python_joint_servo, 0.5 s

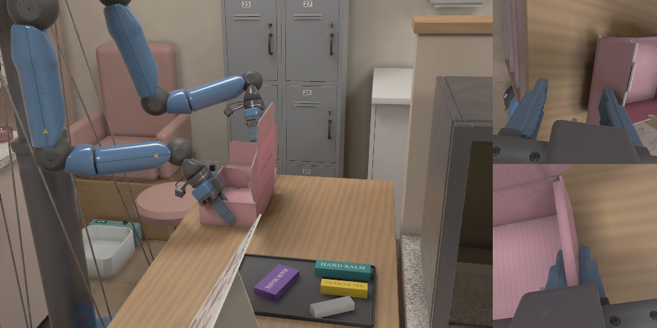R joints -22 -8 100 -16 -58 28, 493 -101 32, 60 -1 -80, -2 -100 0, 13. L joints 19 8 97 31 -102 -15, 501 245 101, 18 -47 -87, -10 -88 46, 61. Torso joints 818. Base. Camera 857 -1396 730, -22 90 -38, 97 22 -3
right.servo_j([-0.393, -0.141, 1.742, -0.283, -1.021, 0.487])
right.gripper.move(0.013)
left.servo_j([0.334, 0.144, 1.687, 0.536, -1.782, -0.266])
left.gripper.move(0.061)
torso.move(0.818)
base.move(0.000, 0.000, 0.000)

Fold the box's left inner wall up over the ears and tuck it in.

right.servo_j([-0.393, -0.146, 1.710, -0.294, -0.980, 0.503])
right.gripper.move(0.000)
left.servo_j([0.166, 0.105, 1.736, 0.555, -1.719, -0.119])
left.gripper.move(0.062)
torso.move(0.817)
